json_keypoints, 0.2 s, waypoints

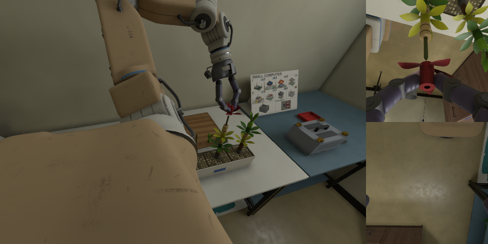R 366 -181 307, 0 0 -100, 0 100 0, 126, tips 0 -74 146, 0 74 147. L 278 409 365, 19 -46 -87, 93 37 0, 11, tips 0 14 145, 0 -13 146. Base. Head 77 40. Camera 38 84 616, 17 74 -65, 97 -23 0
{"right": {"points": [366.3, -181.4, 427.2, 366.1, -254.5, 307.2, 366.1, -108.4, 307.1], "thumb": [0.0, -74.4, 146.1], "index": [0.0, 73.7, 146.7]}, "left": {"points": [256.1, 464.1, 469.3, 292.7, 414.4, 365.3, 264.1, 403.0, 365.3], "thumb": [0.0, 14.1, 145.4], "index": [0.0, -13.3, 146.0]}, "base": [0.0, 0.0, 0.000], "head": [1.342, 0.706]}

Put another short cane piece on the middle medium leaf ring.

{"right": {"index": [0.0, 73.6, 146.8]}, "left": {"points": [256.0, 463.6, 466.8, 287.7, 411.9, 362.7, 269.1, 404.5, 362.7], "thumb": [0.0, 0.0, 139.1], "index": [0.0, 8.2, 135.9]}, "head": [1.340, 0.706]}
